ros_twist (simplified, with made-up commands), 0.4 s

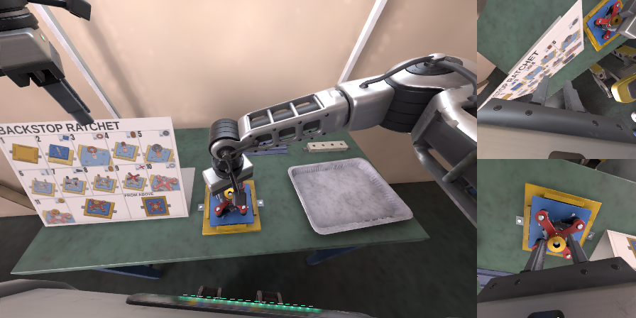R 332 44 86, 1 1 -100, -56 83 0, 42. L 345 304 331, 0 0 -100, -73 -68 0, 30. Base. Head 4 50. Camera 117 5 496, 64 4 -77, 7 -100 0

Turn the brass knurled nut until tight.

right_twist: {linear: {x: 0.000, y: 0.000, z: 0.000}, angular: {x: 0.00, y: 0.00, z: 1.28}}
right_gripper: {position: 0.042}
left_twist: {linear: {x: 0.000, y: 0.000, z: 0.000}, angular: {x: 0.00, y: 0.00, z: 0.00}}
left_gripper: {position: 0.030}
cmd_vel: {linear: {x: 0.000, y: 0.000}, angular: {z: 0.000}}
head: {pan: 0.00, tilt: 0.00}
